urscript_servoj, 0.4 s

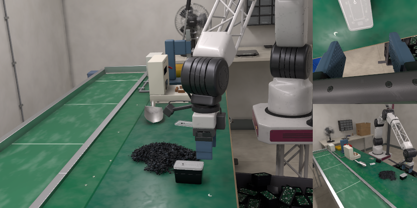R joints -67 7 52 68 0 52 73, 371 810 94, 0 0 -100, -11 -99 0, 70. Camera 342 1723 479, 16 -95 -28, -99 -15 -6
servoj([-1.1633, 0.1305, 0.9127, 1.1872, -0.0082, 0.9138, 1.2771])
rq_move(64)

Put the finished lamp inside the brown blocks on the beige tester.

servoj([-1.1684, 0.1342, 0.9134, 1.1849, 0.0018, 0.9074, 1.2721])
